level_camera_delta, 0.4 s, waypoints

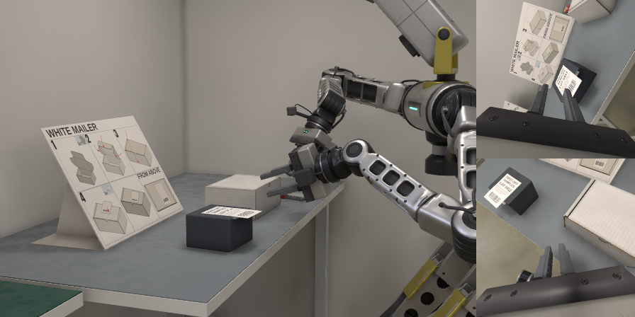R 138 254 1601, -52 82 -25, -44 0 90, 14. L 67 240 1340, -86 33 39, 35 94 -1, 30. Base. Camera 1143, 0 14 99, 100 1 0

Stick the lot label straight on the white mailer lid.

R500500500 L507505484492505519500
